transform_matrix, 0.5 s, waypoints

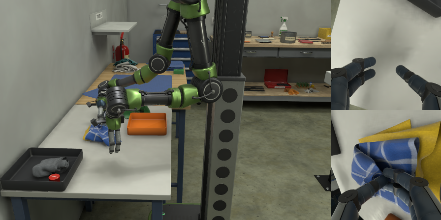R 472 -104 40, 0 61 -79, 0 -79 -61, 0, tips 0 -5 143, 12 4 146, -12 0 143. L 351 237 104, 7 0 -100, 34 -94 2, 34, tips 0 26 145, 12 -25 146, -12 -25 146. Base. Camera 141 1305 686, 0 -93 -37, -100 -1 1
right matrix: 1.000 -0.004 -0.005 0.472 0.000 -0.789 0.614 -0.104 -0.006 -0.614 -0.789 0.040; gripper: 0.000; thumb: 0.000 -0.005 0.143; index: 0.012 0.004 0.146; middle: -0.012 0.000 0.143
left matrix: 0.939 0.337 0.065 0.351 0.337 -0.941 0.004 0.237 0.063 0.018 -0.998 0.104; gripper: 0.034; thumb: 0.000 0.026 0.145; index: 0.012 -0.025 0.146; middle: -0.012 -0.025 0.146
base: 0.000 0.000 0.000

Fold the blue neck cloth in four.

right matrix: 1.000 -0.003 -0.006 0.473 0.002 -0.793 0.609 -0.104 -0.007 -0.609 -0.793 0.039; thumb: 0.000 0.010 0.134; index: 0.012 -0.013 0.139; middle: -0.012 -0.008 0.139
left matrix: 0.970 0.238 0.049 0.357 0.238 -0.971 -0.002 0.207 0.048 0.013 -0.999 0.099; gripper: 0.020; thumb: 0.000 0.019 0.145; index: 0.012 -0.019 0.146; middle: -0.012 -0.019 0.146
